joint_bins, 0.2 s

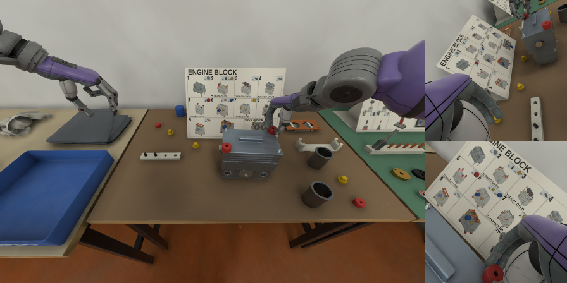R joints 153 58 -125 117 73 -48 53, 531 -191 976, 1 3 -100, 97 25 1, 18, tips 9 30 124, 25 62 125, 7 65 126, -10 43 56. L joints 127 67 -83 83 117 -77 -44, 536 322 1042, 0 0 -100, -50 86 0, 38, tips 15 -21 124, 23 -73 126, 7 -74 125, -10 -40 66. Torso joints 383. Base. Head 0 45. Camera 182 0 1265, 71 0 -71, 0 -100 0

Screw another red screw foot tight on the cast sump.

112 114 149 135 101 72 215 7 129 127 129 128 129 128 128 129 128 128 128 128 128 128 128 128 128 128 127 100 128 128 128 128 128 128 128 128 128 128 128 128 128 128 128 128 128 128
